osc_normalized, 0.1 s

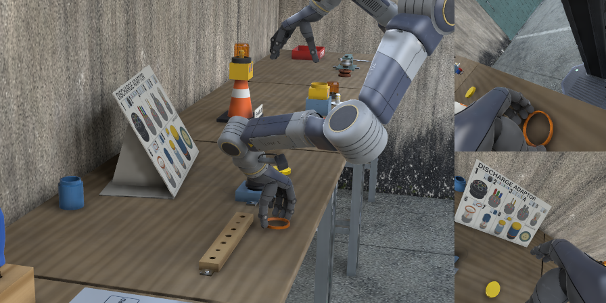R 495 -162 1191, 0 0 -100, 100 0 0, 96, tips 15 -12 123, 21 106 124, 4 106 125, -13 107 122, -28 104 102. L 389 206 882, 0 -1 -100, 34 94 -1, 54, tips 15 -11 124, 21 -81 125, 4 -79 125, -12 -75 122, -28 -76 109. Base. Camera -190 1706 1494, 41 -87 -27, -90 -43 1

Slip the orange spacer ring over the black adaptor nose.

[0.000, 0.000, 0.000, 0.000, 0.000, 0.000, -1.00, 0.000, 0.000, 0.000, 0.000, 0.000, 0.000, 0.000, 0.000, 0.000, 0.000, 0.000, 0.000, 0.000, 0.000, 0.000, 0.007, 0.001, 0.021, 0.000, 0.000, 0.000, -0.08, 0.000, 0.000, 0.000, 0.000, 0.000, 0.000, 0.000, 0.000, 0.000, 0.000, 0.000, 0.000, 0.000, 0.000, 0.000, 0.000, 0.000, 0.000]
